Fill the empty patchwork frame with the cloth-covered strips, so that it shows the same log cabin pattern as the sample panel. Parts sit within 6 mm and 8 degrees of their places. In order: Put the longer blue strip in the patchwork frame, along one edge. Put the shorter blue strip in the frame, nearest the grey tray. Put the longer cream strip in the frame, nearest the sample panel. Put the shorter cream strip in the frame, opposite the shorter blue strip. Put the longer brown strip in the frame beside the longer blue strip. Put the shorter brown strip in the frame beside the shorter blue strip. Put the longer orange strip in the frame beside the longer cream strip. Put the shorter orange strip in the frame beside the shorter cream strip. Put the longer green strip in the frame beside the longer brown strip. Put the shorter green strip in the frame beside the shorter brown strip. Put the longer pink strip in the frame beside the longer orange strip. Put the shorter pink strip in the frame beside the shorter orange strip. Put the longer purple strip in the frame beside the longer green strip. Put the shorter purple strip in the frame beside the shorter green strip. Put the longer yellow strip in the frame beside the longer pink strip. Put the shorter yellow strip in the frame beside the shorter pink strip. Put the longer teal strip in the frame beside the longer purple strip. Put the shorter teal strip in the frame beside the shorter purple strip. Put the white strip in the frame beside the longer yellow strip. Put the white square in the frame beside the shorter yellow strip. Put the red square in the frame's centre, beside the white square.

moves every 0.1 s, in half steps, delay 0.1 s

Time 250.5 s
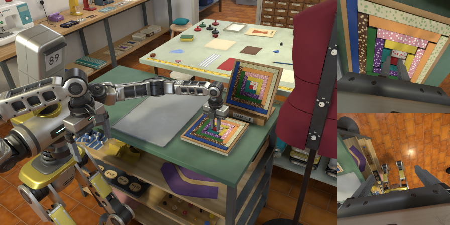C534 R431643419500600500443500418110e362603403 L536726542500600500583500445018e468677567

L500500500500500500511
hold
hold
hold
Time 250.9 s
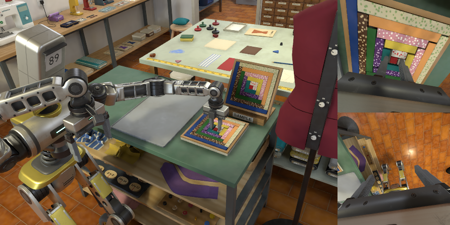C534 R431643420500600500443500418110e362603403 L536726542500600500583500445029e468677567

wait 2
L500484500500500500530
L500466500
L496444498
L488430495
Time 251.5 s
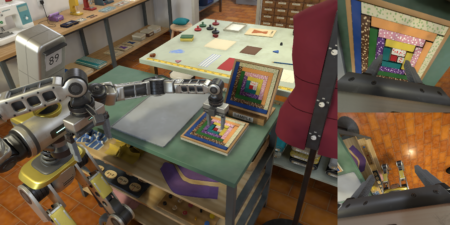C534 R431643420500600500443500418110e362603403 L536721542500600500583500445059e469676567

L472418491
L459414484
L449420482
L445434479
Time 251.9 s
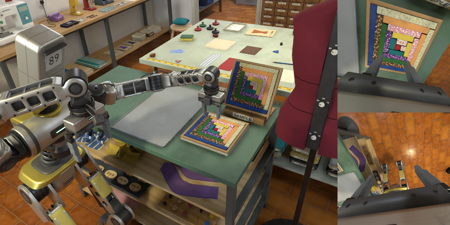C534 R431643420500600500443500418110e362603404 L529704539501600500583499445059e468672569

L453448482e493480516
L465462486
L480480493
hold
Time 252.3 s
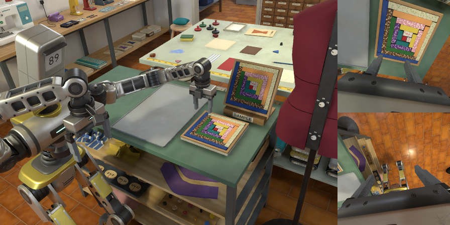C534 R431643420500600500443500418110e362603403 L520694536501600500583499445059e466669573

hold
hold
hold
hold
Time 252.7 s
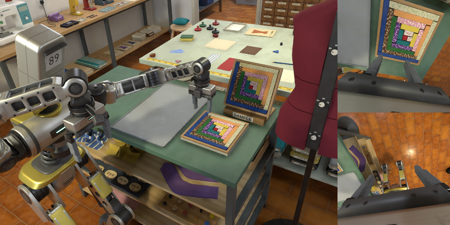C534 R431643420500600500443500418110e362603403 L520694536500600500583500445059e466669573

hold
hold
hold
hold
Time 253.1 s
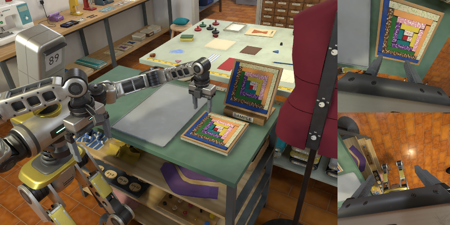C534 R431643420500600500443500418110e362603403 L520694536500600500583500445059e466669573

hold
hold
hold
hold
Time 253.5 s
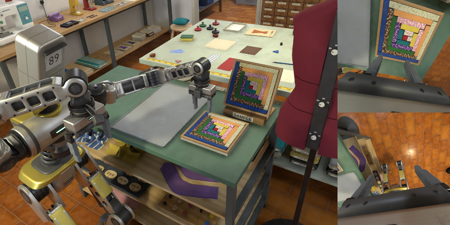C534 R431643420500600500443500418110e362603403 L520694536500600500583500445059e466669573

done
